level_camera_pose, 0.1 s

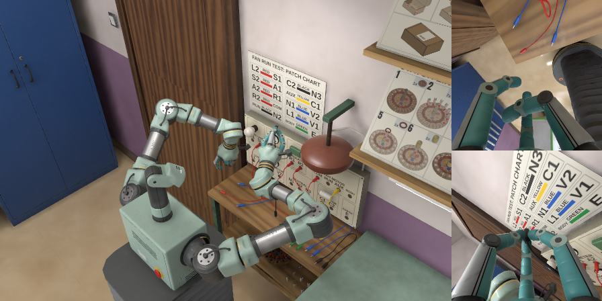R 121 1057 1404, 28 -31 91, 9 95 30, 6, tips 0 -11 146, 9 6 146, -9 5 145. L -95 1321 1516, -19 96 18, 71 26 -65, 29, tips 0 -28 102, 17 -10 147, -17 -9 146. Base. Camera 1551, -4 63 78, 100 7 0
R530764601528469591509595530006t500500500i500500500m500500500 L476830629481596518571526435029t500500500i500500500m500500500 B500500500

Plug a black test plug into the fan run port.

R530764601528469591509595530016t500520488i473485479m525484479
